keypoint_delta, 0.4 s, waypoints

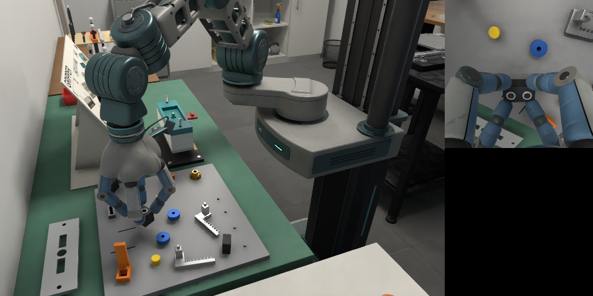R -162 443 501, 0 100 0, 14 0 -99, 34, tips 0 -27 156, 27 0 157, 0 26 156, -27 0 157. Base. Camera 1359, 0 53 85, 100 1 0

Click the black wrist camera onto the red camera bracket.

R526401619506501483490500512t500509496i484500493m500485493r516500493
